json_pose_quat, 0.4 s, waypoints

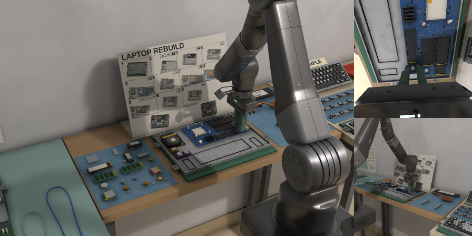R 503 -100 36, 0 -1 -100, 100 1 0, 18. Base. Camera -507 653 835, 76 -38 -52, -45 -89 -1
{"arm": {"position": [0.503, -0.100, 0.036], "rotation": [0.003, 0.705, 0.709, -0.003], "gripper": 0.018}, "base": [0.000, 0.000, 0.000]}

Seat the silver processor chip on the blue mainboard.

{"arm": {"position": [0.484, -0.001, 0.052], "rotation": [0.003, 0.705, 0.710, -0.002], "gripper": 0.032}}
